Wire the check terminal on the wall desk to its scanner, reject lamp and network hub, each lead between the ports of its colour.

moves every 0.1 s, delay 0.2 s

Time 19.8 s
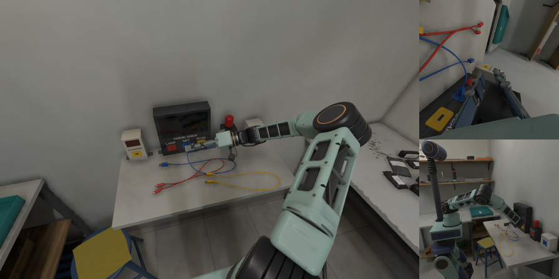C543 R478639386404526492484422440026e576563332

R491501496514492493500
R490501495514492493500
R489500496514492493500
R490502497514492493500
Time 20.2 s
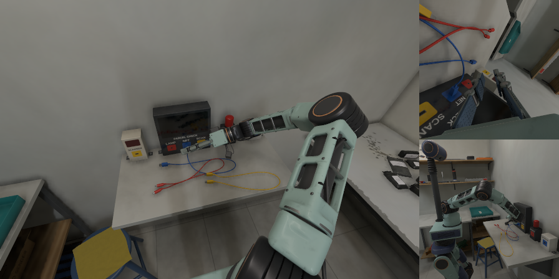C543 R473639384409539487485439423026e571557333

R490504497515492493500
R490506500515492494500
R489509502514492494500
R488512505514492493500
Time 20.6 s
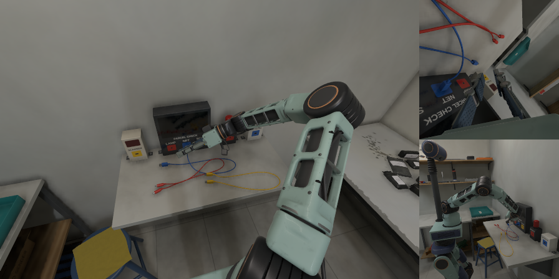C543 R469641384415551486490459409026e566552333

R487514506515493493500
R487515507515493493500
R487515507514492493500
R489514507513493494500
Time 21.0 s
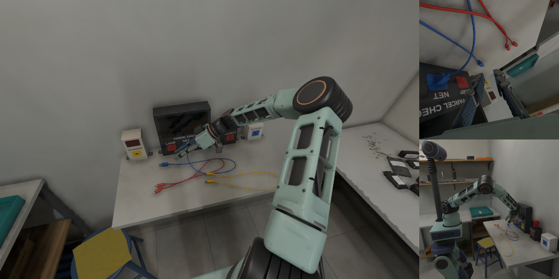C543 R463647386422562489498481402026e559551336

R490512506512494494500
R493509504509496496500
R495505502506497497500
hold
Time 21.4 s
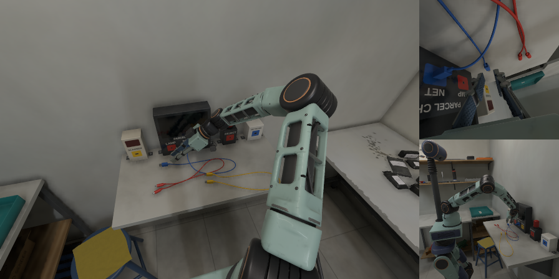C543 R459652388428570493507498400026e554550338

R500500500
hold
hold
R496504501500498500500
R493509501500496501500
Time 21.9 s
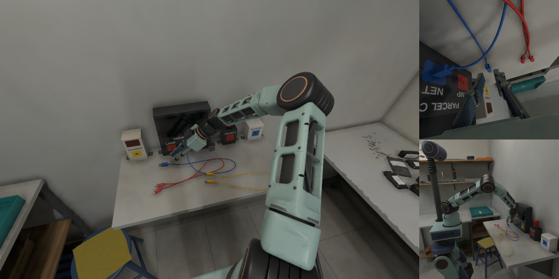C543 R458652389430571494508500400026e553550338

R489514502500495501500
R488515502500494501500
R488514500
R490511499500499500500
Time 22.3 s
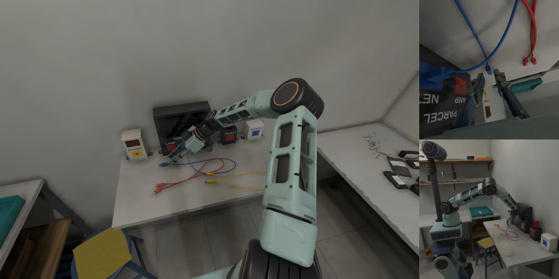C543 R454658389429570489516500401026e549557343

R492507499
R495506499
R498503500
hold
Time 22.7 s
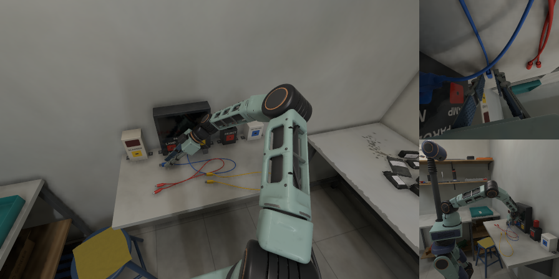C543 R450662389429570488517500401026e547560344

hold
R500500500500500500474
hold
hold
hold
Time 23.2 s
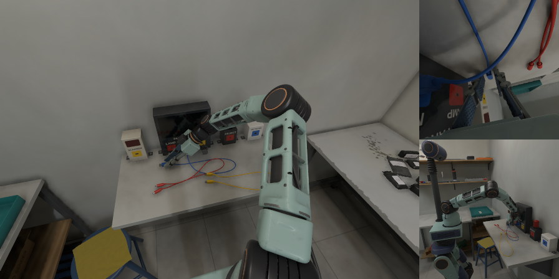C543 R450662389429570488517500401022e547560344

hold
hold
R500499500
R500495500
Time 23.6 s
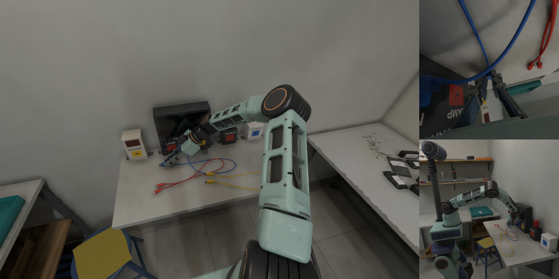C543 R450662389429570488517500401012e547560344

R501490499
R503483499
R505477499501500499500
R510474500503502498500
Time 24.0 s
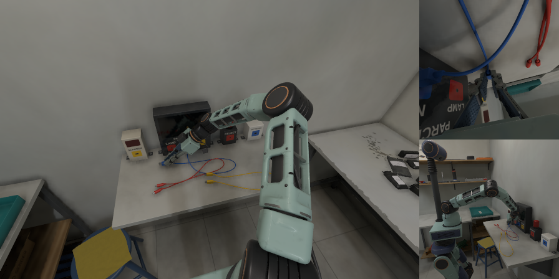C543 R451658389429570488517500401012e547557343

R516476499505504497500
R524479499508507495500
R530483499510508493500
R533485499511509492500
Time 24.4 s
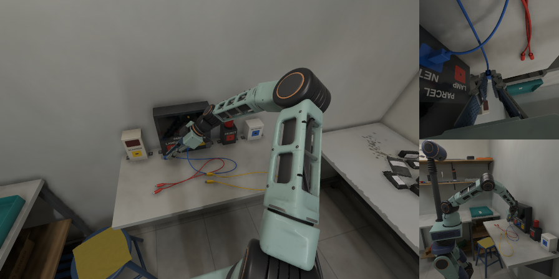C543 R458647388433574499510508401012e551543335

R534486500512510492500
R534486500512510491500
R534487501512510491500
R534491503512510491500
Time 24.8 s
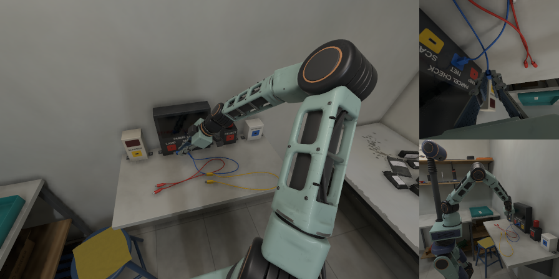C543 R473640388444580522498525403012e553527320

R534494506512510492500
R534497508512510492500
R533499509512510491500
R534500511513511491500
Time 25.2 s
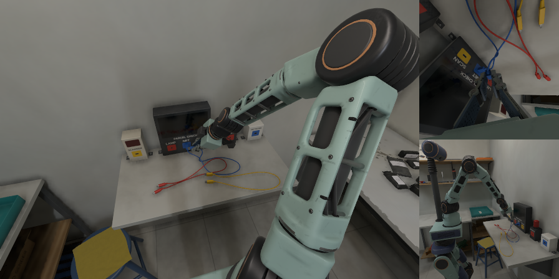C543 R487637391458579545488544411012e551518310

R533500510513511491500e487492495
R534499510512511491500e488495498
R534499510512511491500e489498502
R534500510512510491500e491502507
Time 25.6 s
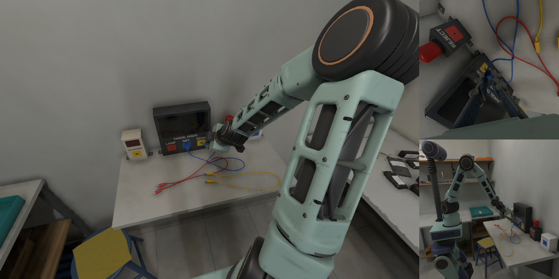C543 R502637395478573565481562424012e546515307

R534500510513510491500e494506511
R533499510513511492500
R533500510513511492500
R534500511513511491500
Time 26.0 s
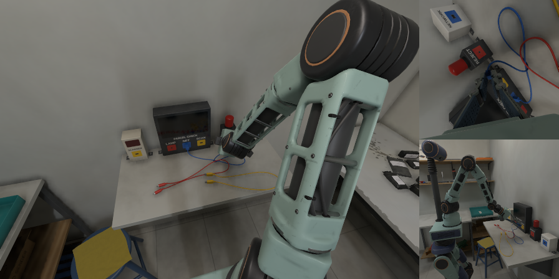C543 R517637400497560580479578440012e544517311

R533501512512511491500
R533502513513511491500e504526529
R532503515513510492500e506530531
R533503516513511492500e504533531
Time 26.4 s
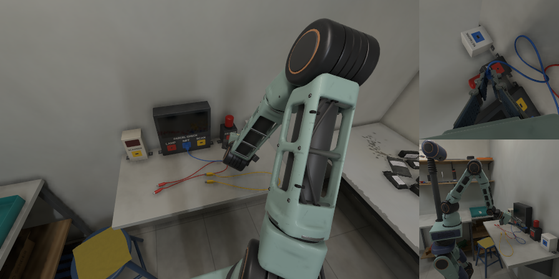C543 R532637405518543588482590459012e545525322

R533503515513511492500
R532503514513510492500
R531502514513510491500
R529502513512510492500e500535521
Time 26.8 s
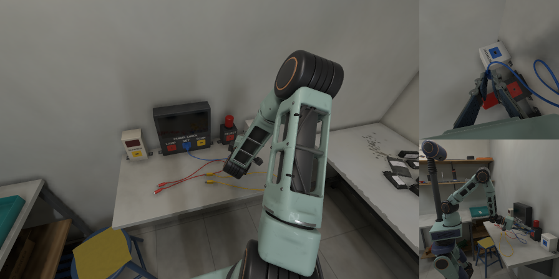C543 R546639411536522591489597480012e546540334

R526502511511509493500e502533517
R520502508508507495500e501525512
R512502505505504497500
R505500502
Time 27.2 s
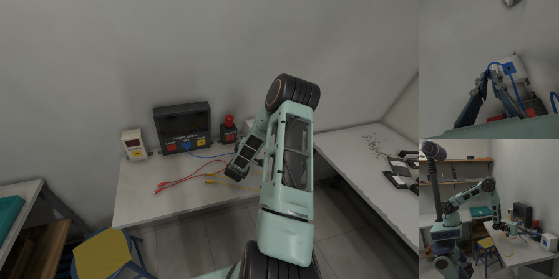C543 R557640416549504587498600497012e546553342

hold
hold
hold
R500505501
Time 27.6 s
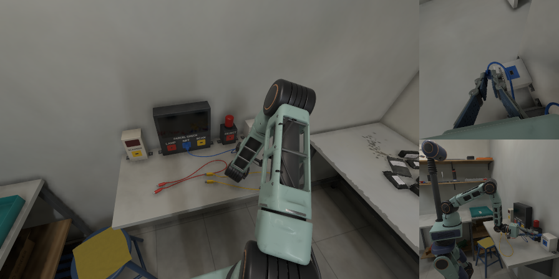C543 R559640417550501587499600499012e546554342

R501510502
R501517503
R501522503
R501524504e501524508
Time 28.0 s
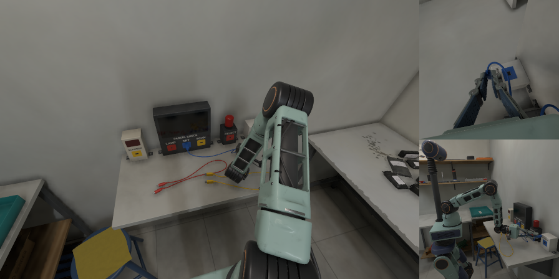C543 R559644418550501587499600499012e546558344

R501523504e502523507
R501520504e501518505
R500515504e498514504
R499508505e499507502
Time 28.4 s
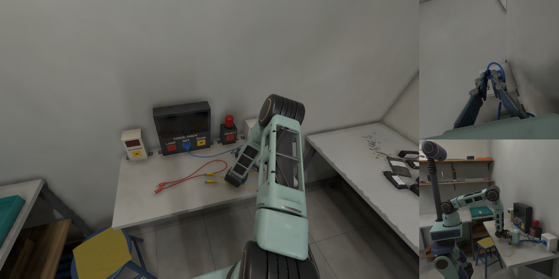C543 R560654419550501587499600499012e546568347

R498502505
R498499505
R498500506
R499500506
